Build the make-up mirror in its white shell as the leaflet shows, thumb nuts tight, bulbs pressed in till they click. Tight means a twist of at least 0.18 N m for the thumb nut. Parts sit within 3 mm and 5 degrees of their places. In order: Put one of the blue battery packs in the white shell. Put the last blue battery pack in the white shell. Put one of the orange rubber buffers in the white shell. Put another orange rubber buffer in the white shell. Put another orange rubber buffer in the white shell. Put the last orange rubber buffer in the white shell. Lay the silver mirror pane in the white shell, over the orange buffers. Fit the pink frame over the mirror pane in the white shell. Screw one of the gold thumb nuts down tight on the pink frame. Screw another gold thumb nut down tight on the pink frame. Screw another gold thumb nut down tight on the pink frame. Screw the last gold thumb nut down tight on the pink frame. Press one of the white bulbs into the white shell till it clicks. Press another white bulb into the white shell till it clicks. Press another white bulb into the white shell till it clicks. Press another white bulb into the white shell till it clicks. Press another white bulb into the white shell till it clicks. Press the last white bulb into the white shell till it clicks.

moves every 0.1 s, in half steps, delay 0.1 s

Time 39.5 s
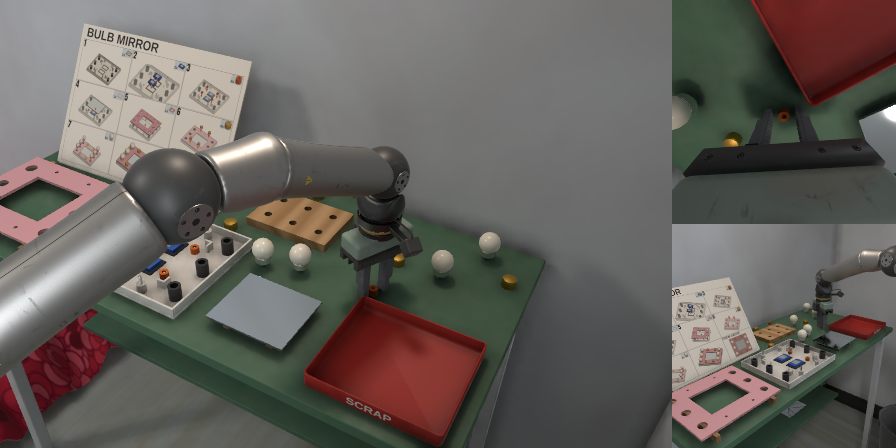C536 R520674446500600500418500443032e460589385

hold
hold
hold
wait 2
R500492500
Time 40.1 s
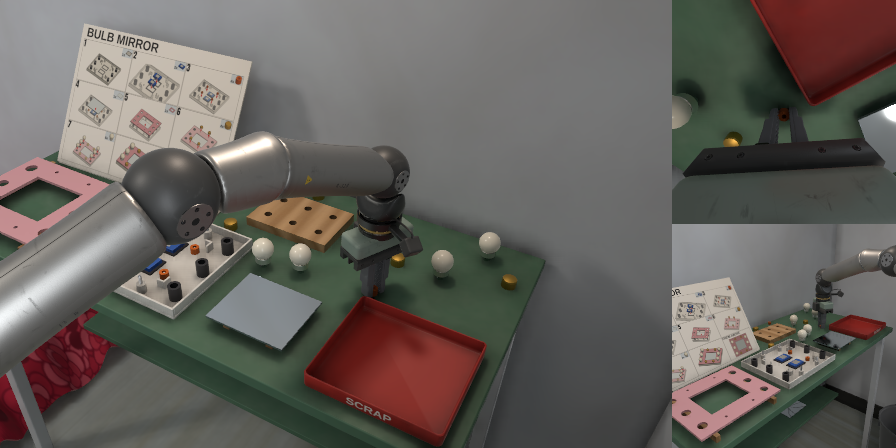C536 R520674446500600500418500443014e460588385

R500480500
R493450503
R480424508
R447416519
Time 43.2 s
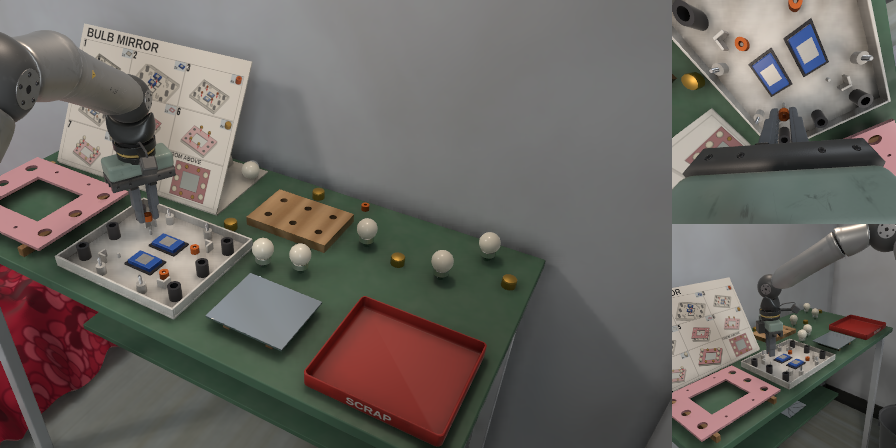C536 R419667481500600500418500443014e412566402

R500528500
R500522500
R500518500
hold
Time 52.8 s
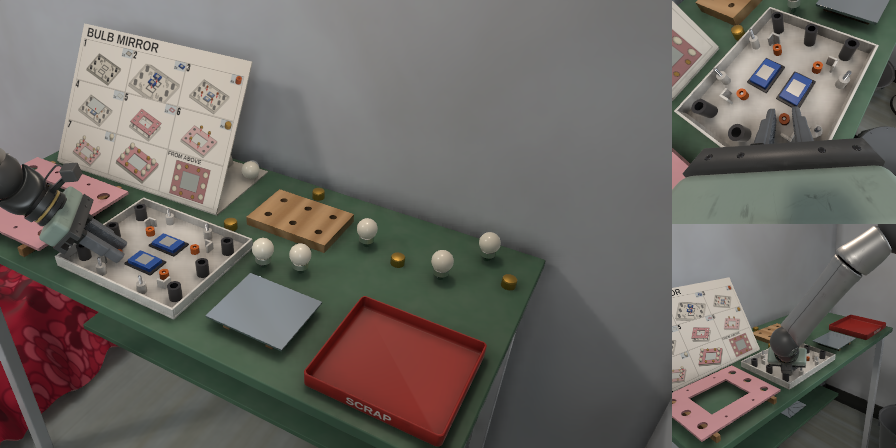C536 R411670464570571509512500401023e371560397

R500458500
R500450500
R500444500
R500458500
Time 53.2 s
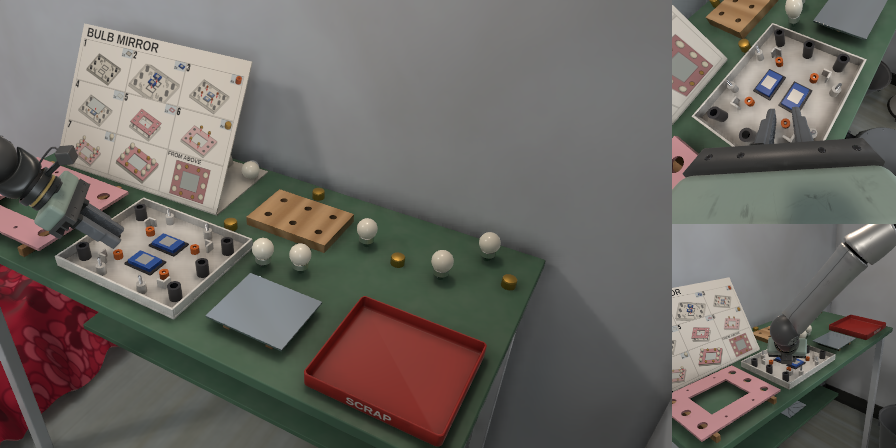C536 R411660464570571509512500401023e373555392

R500482500
hold
R500500500
hold
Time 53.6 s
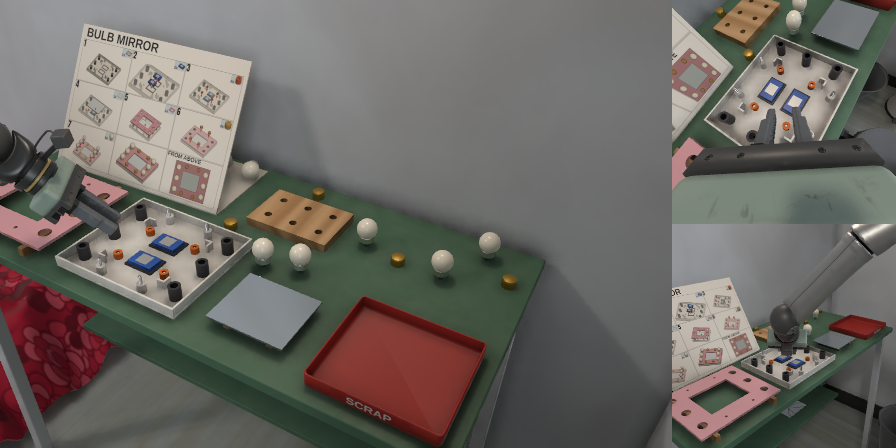C536 R411656463570571509512500401023e373554391

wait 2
B496500500
B483500500
B469500500
B461500500
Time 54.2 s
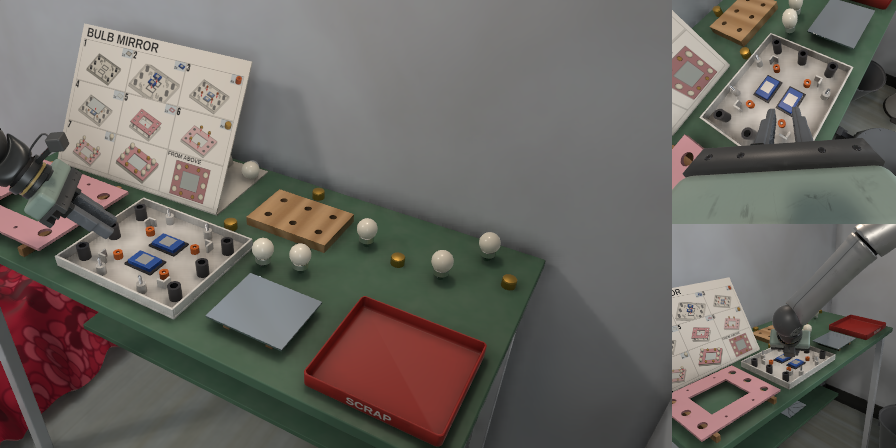C536 R408656457570571509512500401023e370554385

B464500500
B476500500
hold
hold
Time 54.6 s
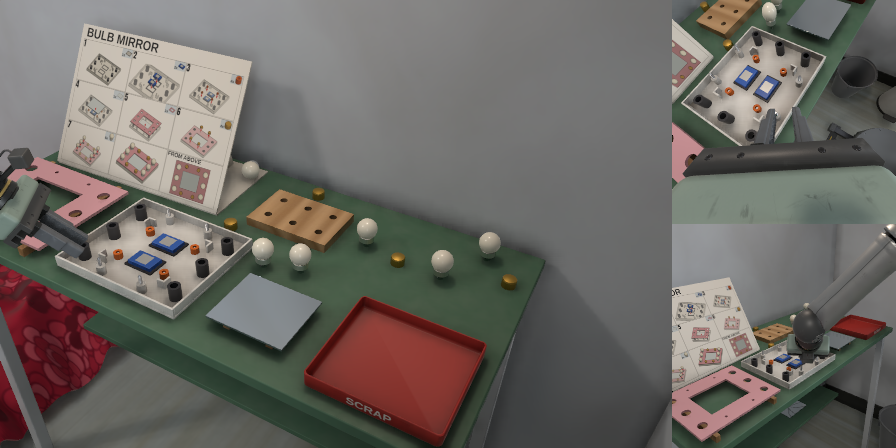C536 R402656447570571509512500401023e364554375

hold
hold
hold
hold
R505484497520514504504
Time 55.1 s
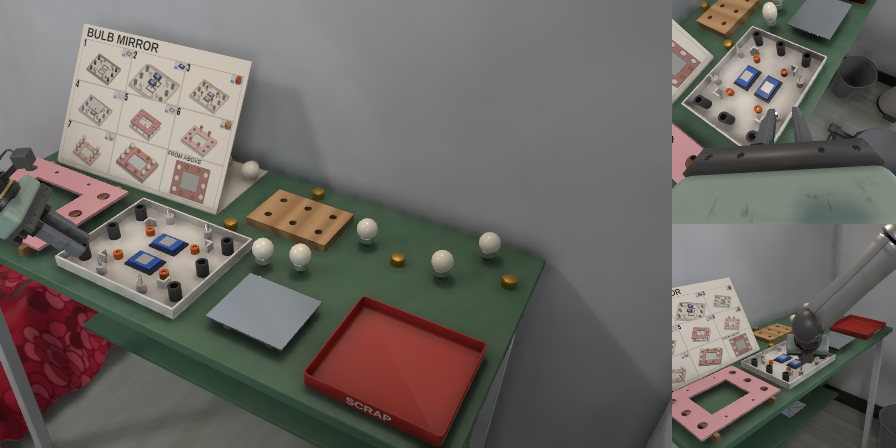C536 R403656448570571509512500401023e365554376

R513468495541528507500
R527468487555536512497
R539480482560542515500
R548490476562544515500
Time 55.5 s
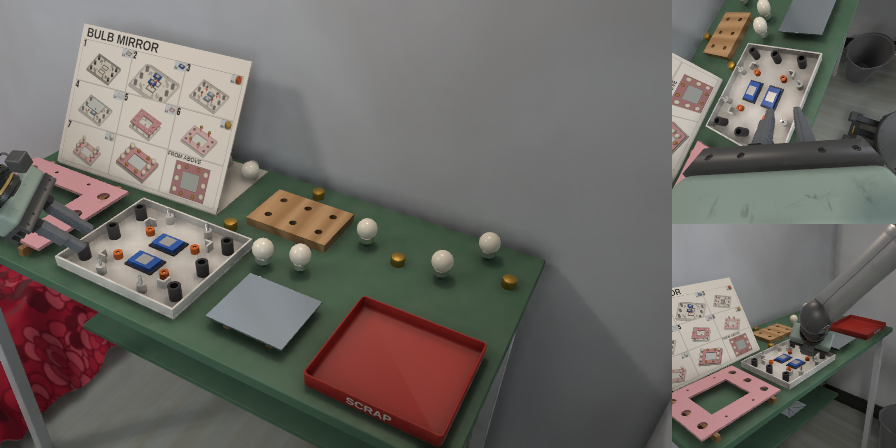C536 R407650446568571517489533406024e365547368

R549500474564544518500
R549504474565546522500
R548506476562546524500
R548508476560544525500
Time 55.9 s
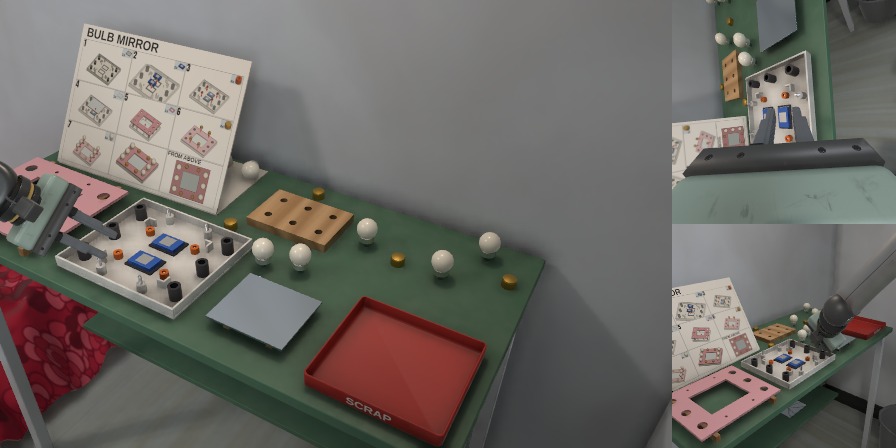C536 R418650441565571529453567442024e365544362

R546508475558540525500
R539506480548534523500e468506497
R530504484539528521500e465512503
R528502486535526518500e487506503
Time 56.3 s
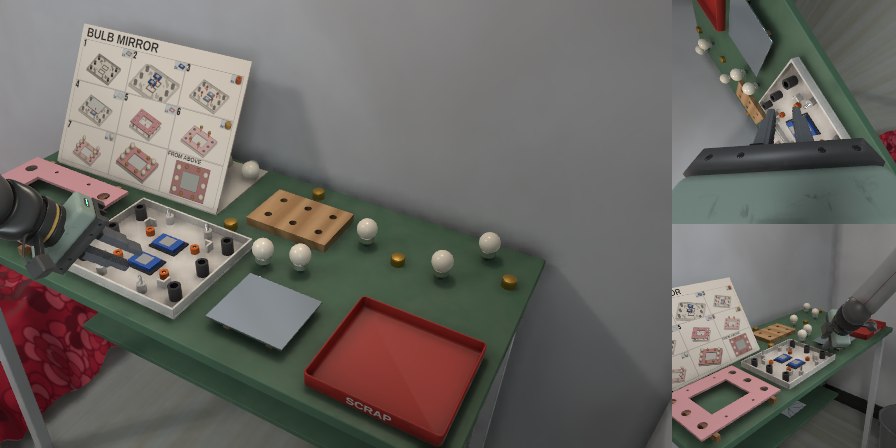C536 R428652436561569539430570487024e358545361

R530506484535526520500e537488498
R534506483538528523500e586474488
R537504481544532526500
R539502482549534531500
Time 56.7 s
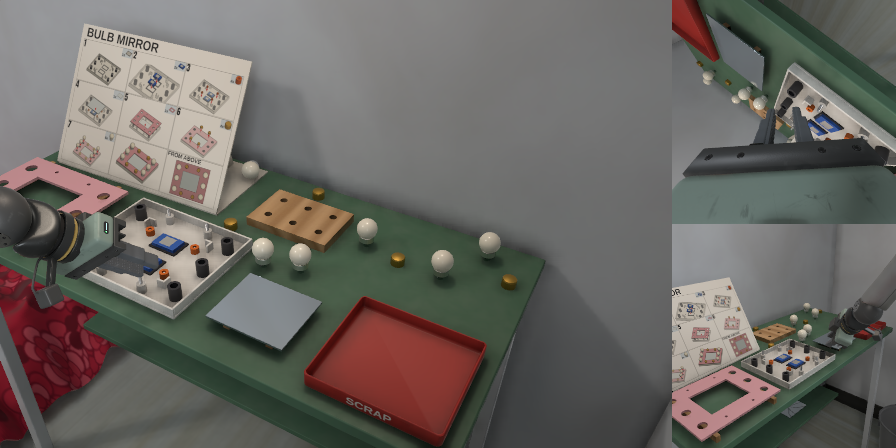C536 R435653432559567545420557521024e372541360

R543504479554536536500
R542504478552534536500
R532506482541528529500
R528506484533522526500
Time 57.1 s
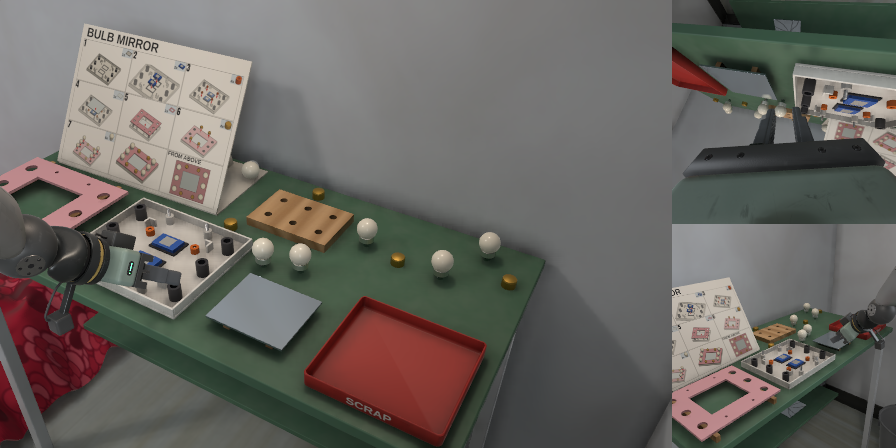C536 R444654428556563555421521557024e390539356

R528506486531520525500e554500487
R523504487524516522500e568500478
R516504491519512516500e578502470
R516504491517512514500e579506464
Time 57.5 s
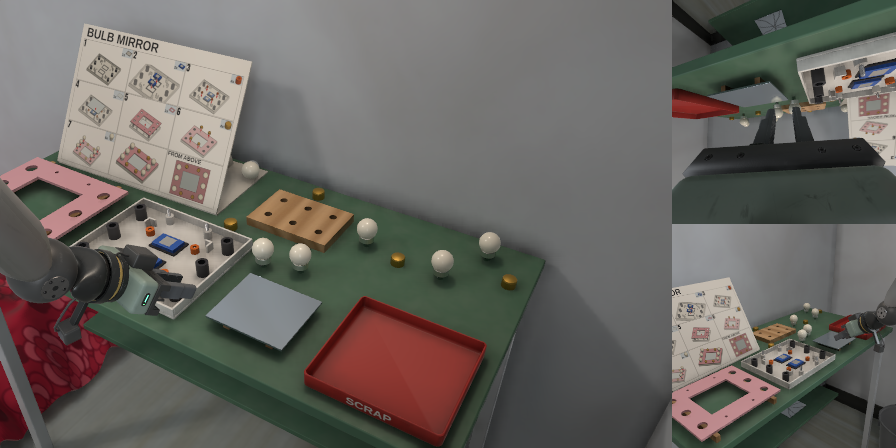C536 R449655425553560560428494569024e404539352

R514504491517512514500e580510462
R514502491517510514500e580514460
R514504491515510516500e581518456
R517506489519512518500e591528448
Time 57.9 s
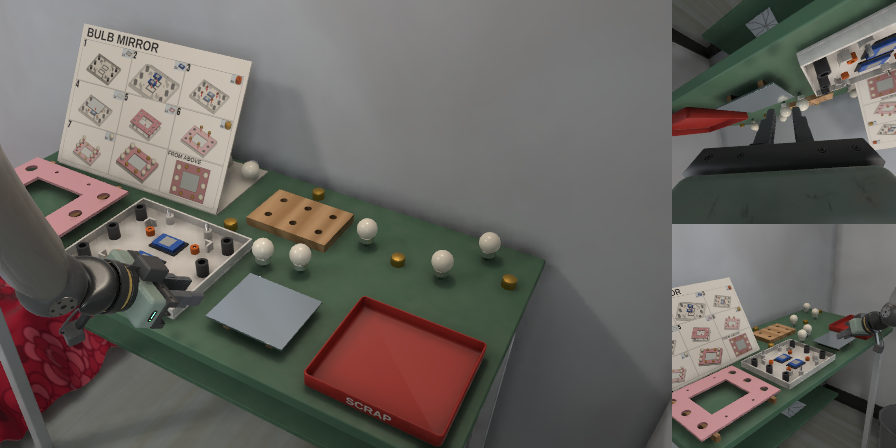C536 R452656423552558563436477574024e422542343

R521506488524514522500e604540435
R523504487526514524500e611554424
R523504487526516524500e606564418
R526508483531518529500e612588406
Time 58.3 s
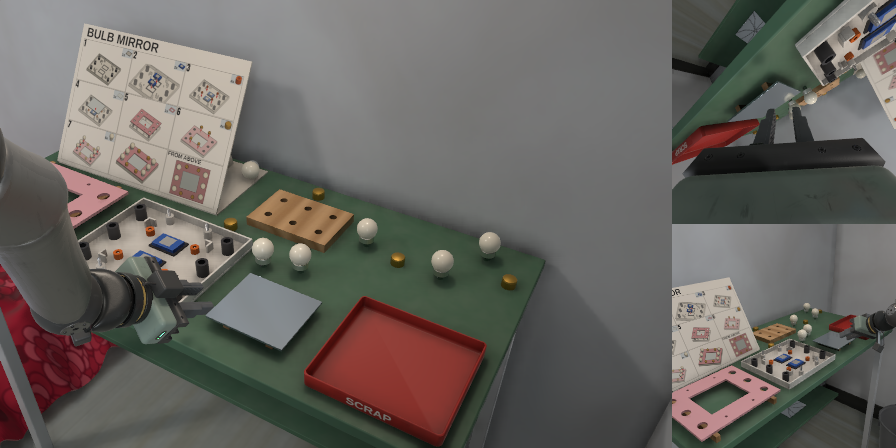C536 R457657420550556567451455574024e445553327

R533510481537522537500e623624377
R538510475542524542500e612658361
R538514475544524544500e588678359
R538518477543524546500e559690370
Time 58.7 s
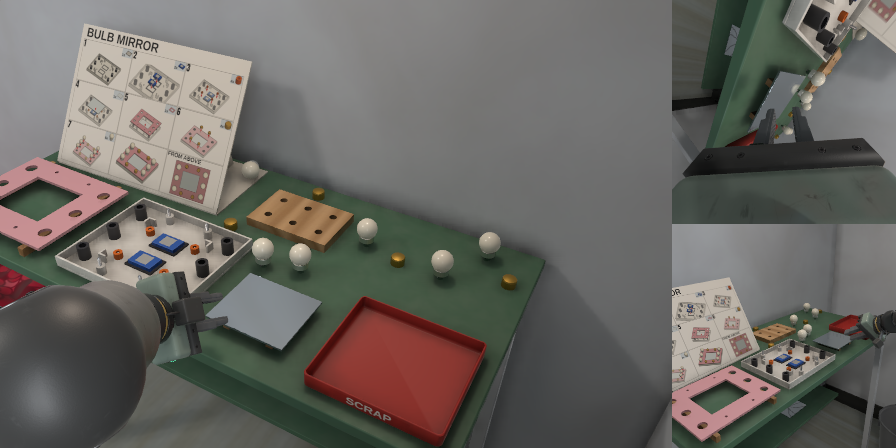C536 R464659415547550573481425563024e468585299

R531524480541522546500e530692388
R522528484536518543500e505692409
R512520492525512528500e496642444
R505508497510504510500e494560478
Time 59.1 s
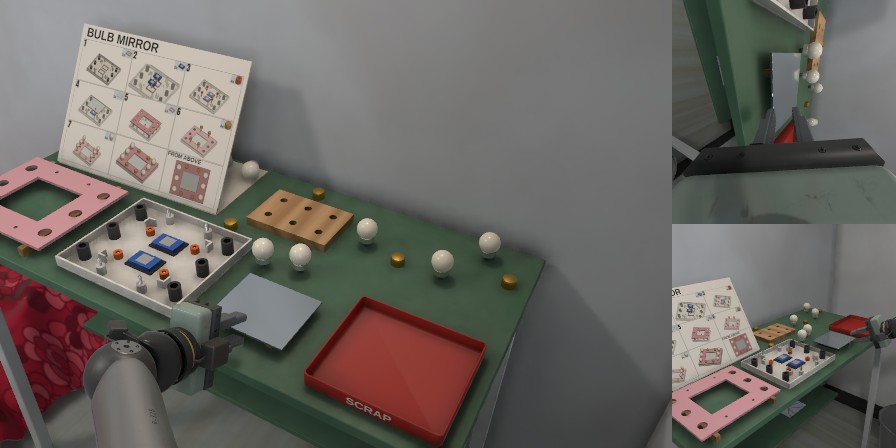C536 R471664411543543579518410539024e471623280

hold
hold
hold
hold
hold
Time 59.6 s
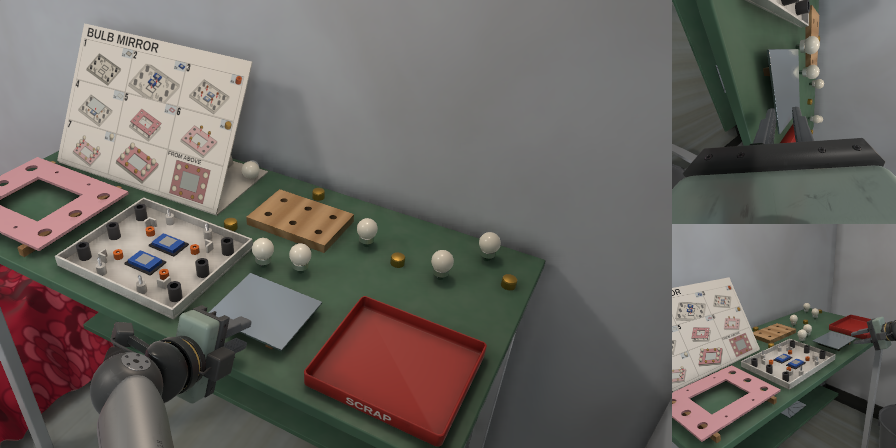C536 R471664411543542580520409537024e471624279

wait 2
R499512514e503532513
R498524526500502500500e507564524
R503524525e503568523
R508514520e501548516
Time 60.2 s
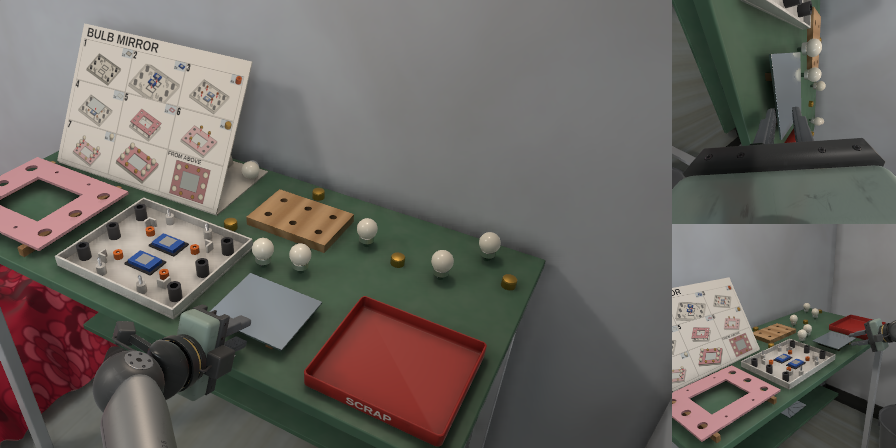C536 R471668415543542580520409537024e472635283

R510508519e501530515
R510506519e501524515
R506502511
R503498505
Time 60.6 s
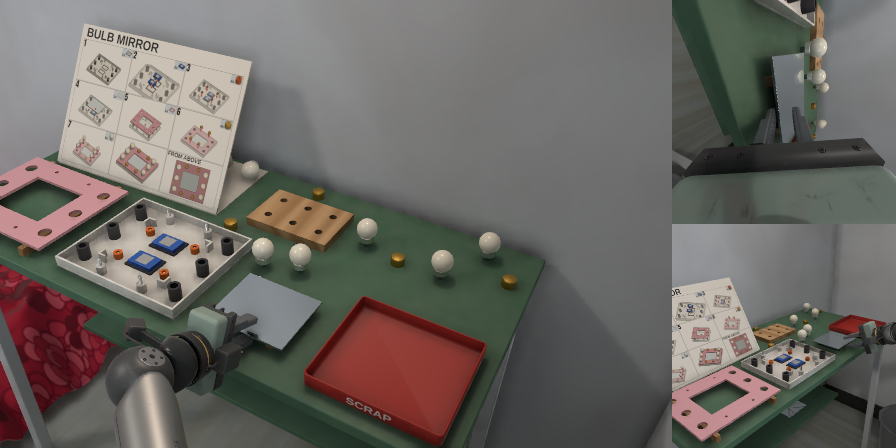C536 R473669419543542579520409537024e472640286

R502488500e498510502
R502476502e496522499
R501472504e497520505
R503470507e501506504
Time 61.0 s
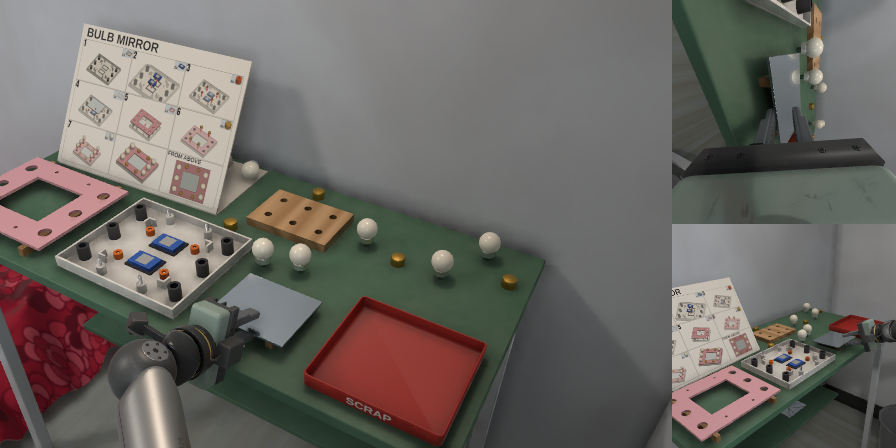C536 R473666420544542579520409537024e472643286

R505470507e505488507
R505474507
R503484505
hold
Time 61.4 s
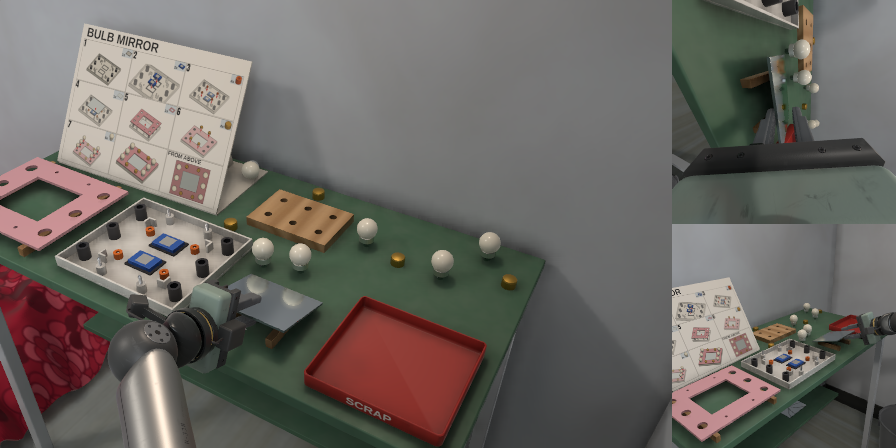C536 R474660421543542579520409537024e473640287

hold
R500500500500500500476
hold
hold
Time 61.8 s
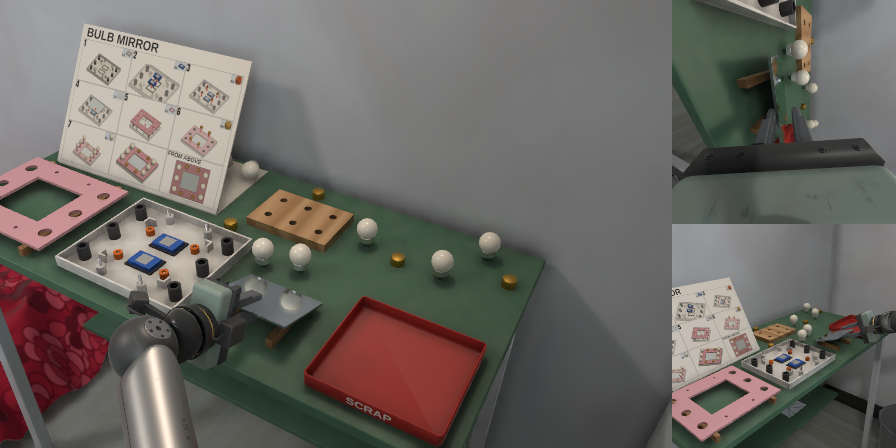C536 R474660421544543579520409537003e473640288

hold
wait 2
R500486500e498512500
R495468503e500514508
R474450517498500502500e513484534
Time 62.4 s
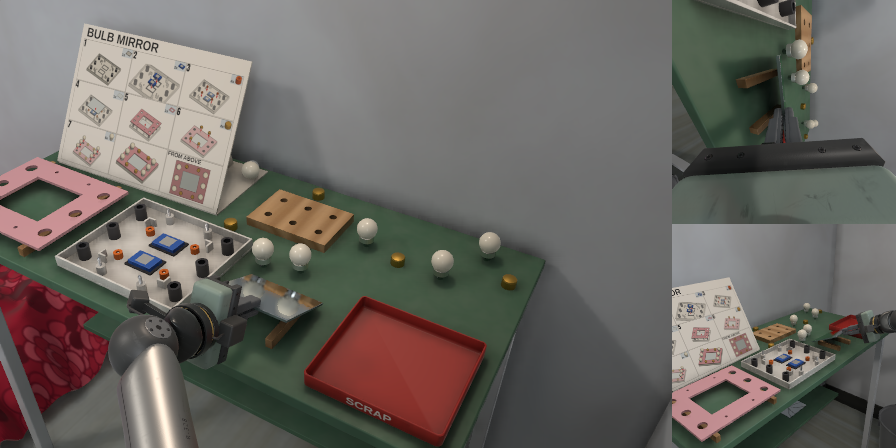C536 R474658421543543579521410538004e473641288

R448442534495500503500
R421462554493500503500
R401486571493500503500
R391498577495500503500
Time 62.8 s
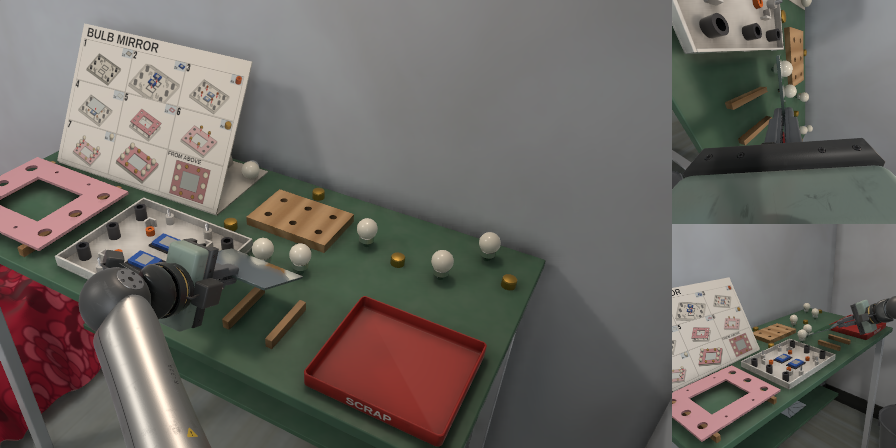C536 R460649430542548577523412542004e477634310

R389500576495500505500
R393500579493500505500
R398500582493498503500
R410502575495498503500
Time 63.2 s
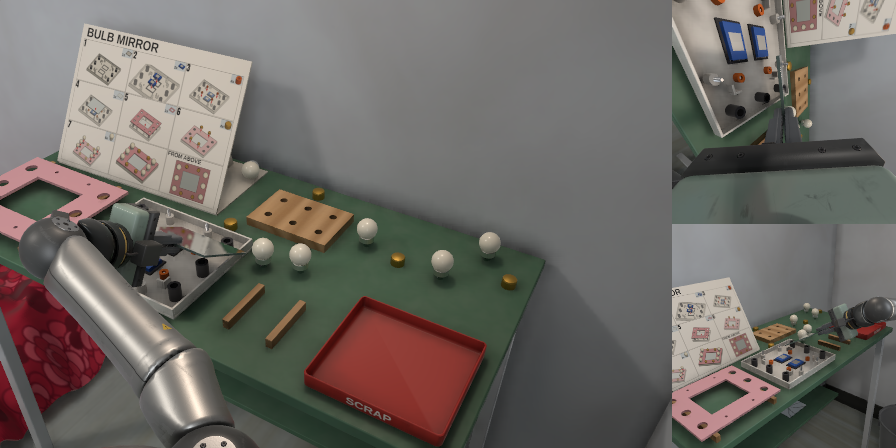C536 R436649448541553574525415547004e473629344

R429506562497500503500
R461504537
hold
R500498498
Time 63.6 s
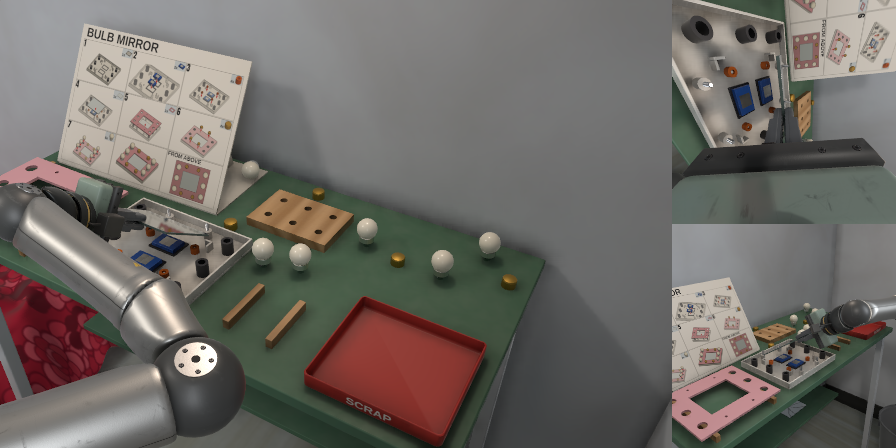C536 R423650459540556573527417549004e467628357

hold
hold
hold
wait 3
R500510500497500493500
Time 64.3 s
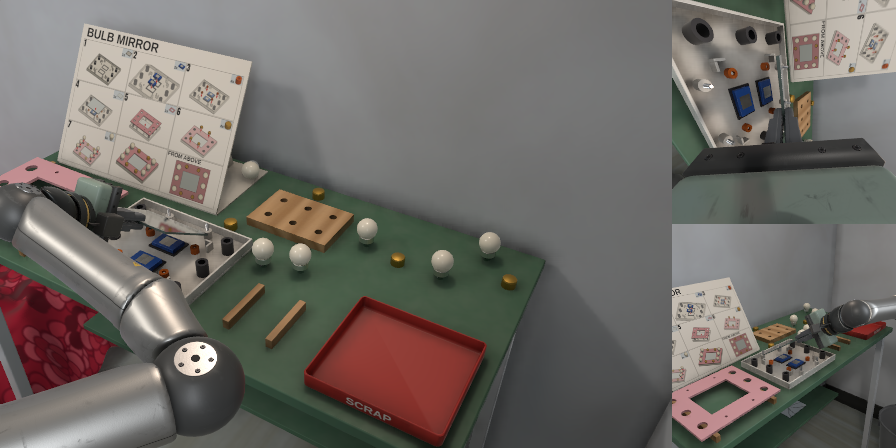C536 R423650459540556573527417549004e467628357

R498520498494500489500
R496518499
R498512500
R498508502
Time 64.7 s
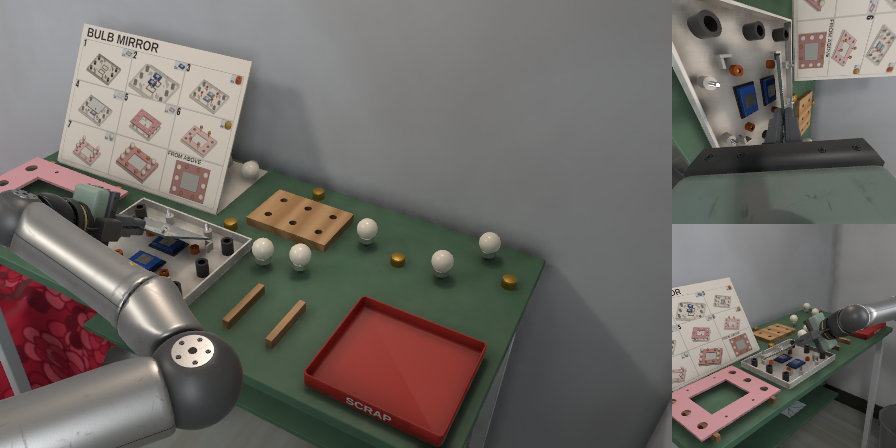C536 R423653458542555572523417551004e467628358

R498506502502500502500
R500506500503500505500
R502506498505500507500
R502508498e502520492
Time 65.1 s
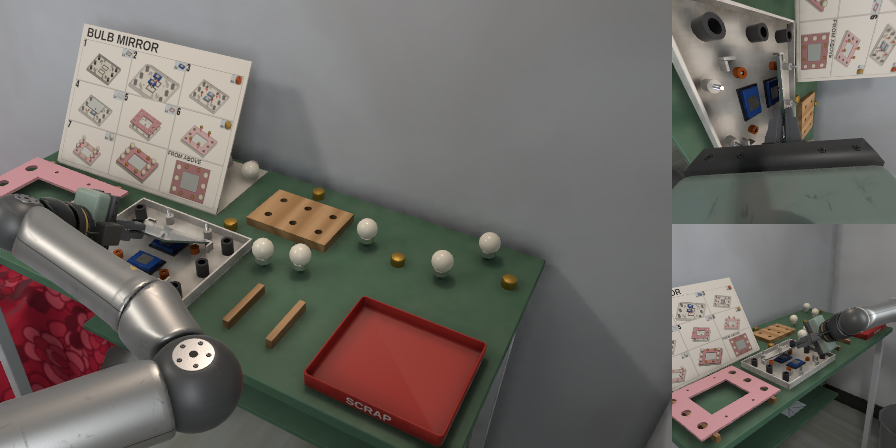C536 R423655459541556572525417550004e467630357

R502508498502500502500
R502504498
hold
hold
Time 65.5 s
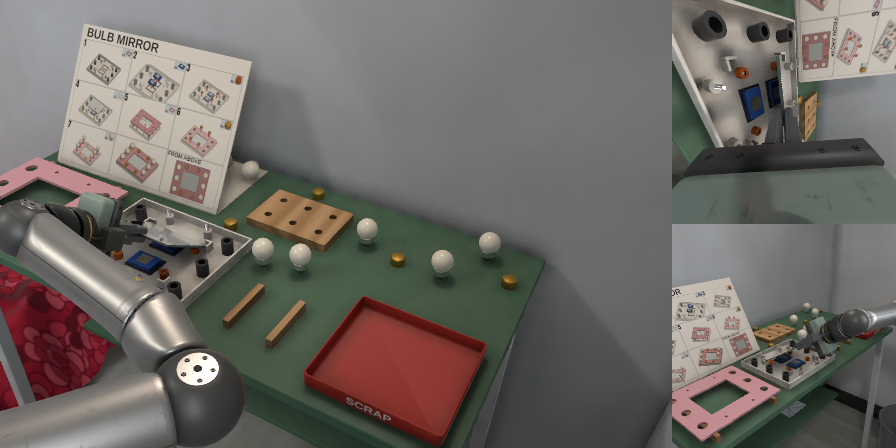C536 R423656458540556573527417549004e467632356

R500500498500500500516
hold
R500500500
hold
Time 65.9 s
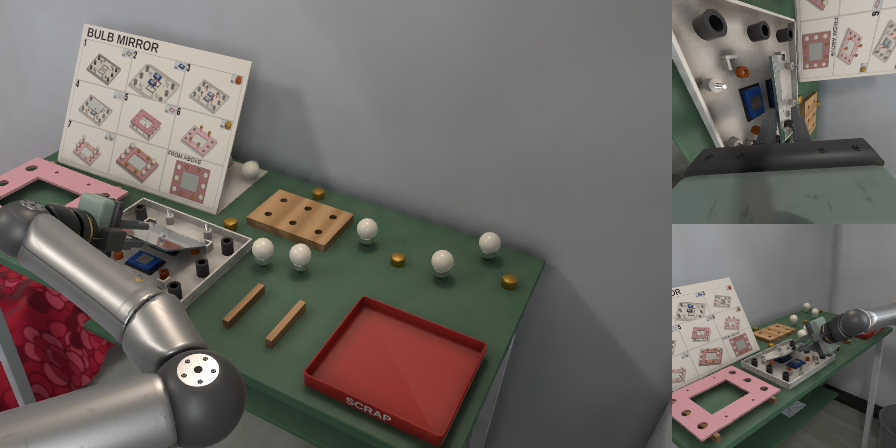C536 R423656458540556573527417549020e467632356

R500504500
R498518498
R499534496
R497540493
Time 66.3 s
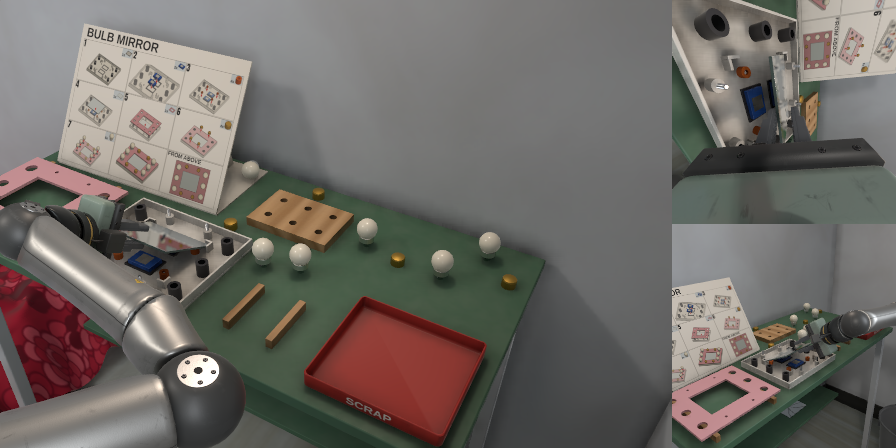C536 R423659458540556573527417549020e467635355

R494540490e497534495
R494534490e497536493
R495528493e497532493
R494516490
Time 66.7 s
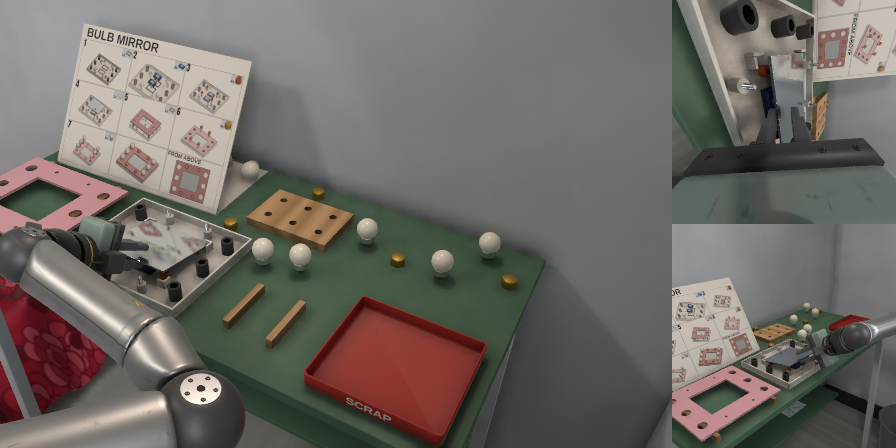C536 R422667456540556573527417549020e467642354

R492506488
R493500486
R493500486e498508498
Re498510498
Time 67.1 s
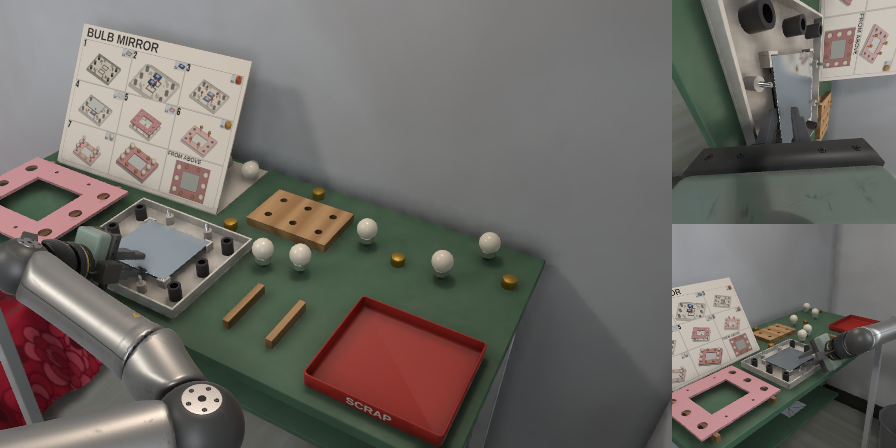C536 R420669453540556573527417549020e467643353

hold
hold
hold
R500484500
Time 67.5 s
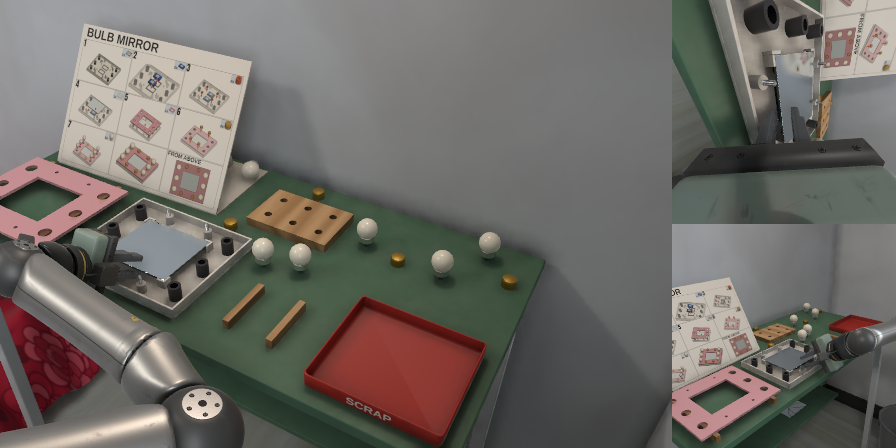C536 R420669453540556573527417549020e467644353

R500466500
R500456500
R500454500
R498470500
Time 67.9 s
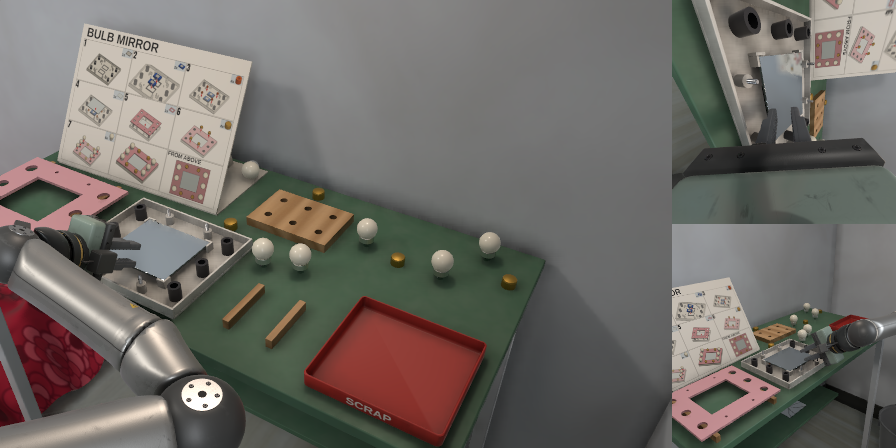C536 R420660453540556573527417549020e467639354

hold
hold
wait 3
B501500500
B510500500
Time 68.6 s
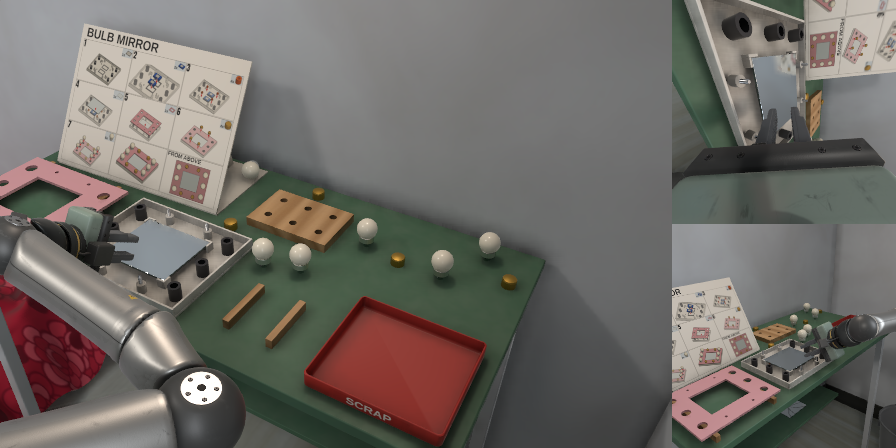C536 R420659453540556573527417549020e467638355

B524500500
B539500500
B548500500
B551500500
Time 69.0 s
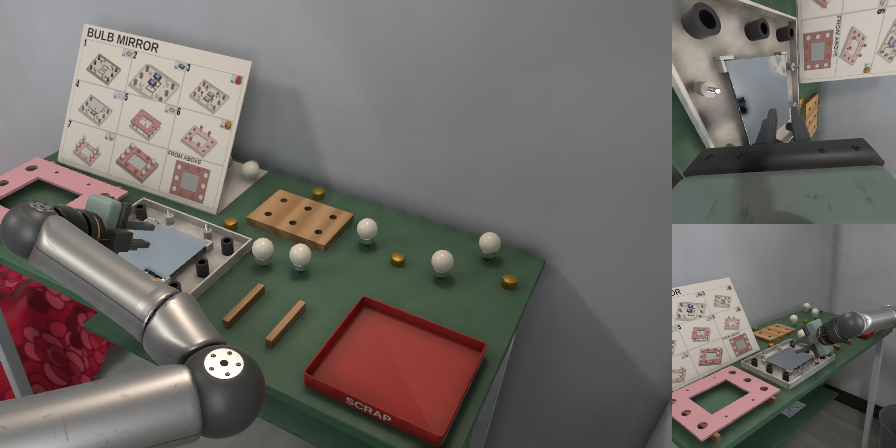C536 R427659466540556573527417549020e475638368

B545500500
B534500500
B519500500
hold
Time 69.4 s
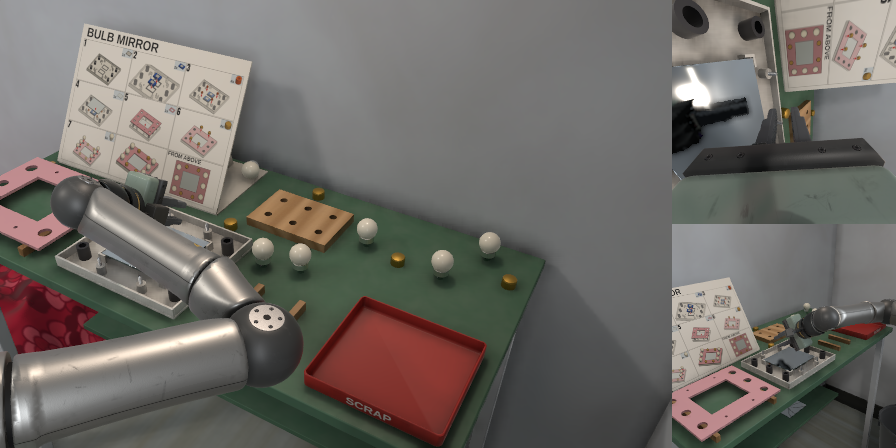C536 R435659480540556573527417549020e482638382

hold
hold
hold
hold
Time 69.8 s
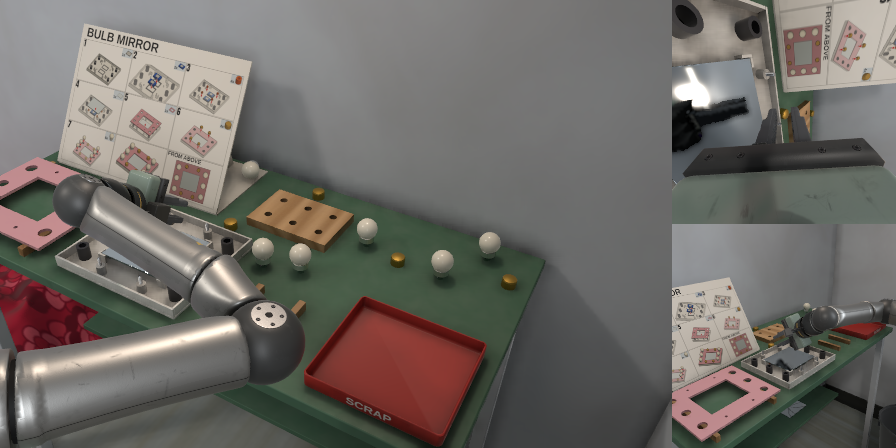C536 R435659480540556573527417549020e482638382

R513472505
R529442508
R543422511
R552412515
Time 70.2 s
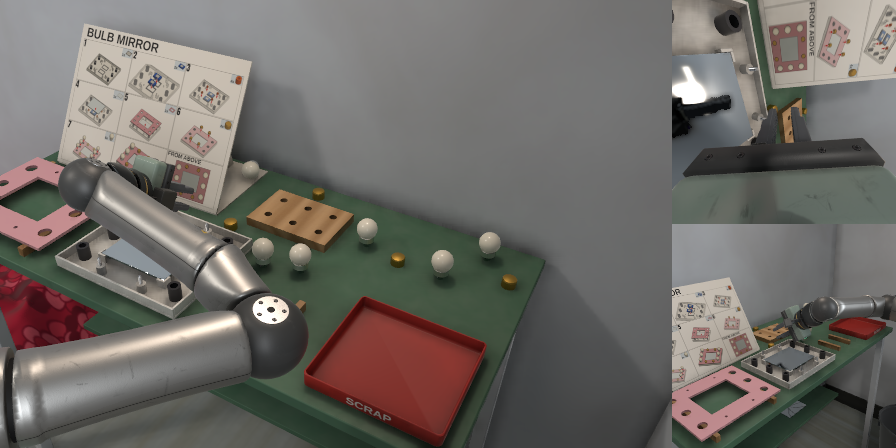C536 R440648481540556573527417549020e484631380

R556406516e510458484
R552410515
R548422514
R541440511
